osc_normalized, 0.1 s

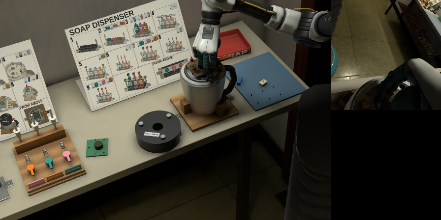R 417 -337 1003, -1 0 -100, 9 100 0, 6, tips 18 36 124, 23 53 125, 6 60 125, -10 41 57, -21 40 52. Base. Camera 206 1011 2150, 19 -69 -70, -98 -20 -7

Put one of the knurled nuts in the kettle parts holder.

[0.002, -0.001, 0.009, -0.005, -0.009, 0.011, 1.00, -0.003, 0.013, -0.004, 0.000, 0.000, 0.000, 0.000, 0.000, 0.000, 0.000, 0.000, 0.000, 0.000, 0.000, 0.000, 0.000, 0.000, 0.000]
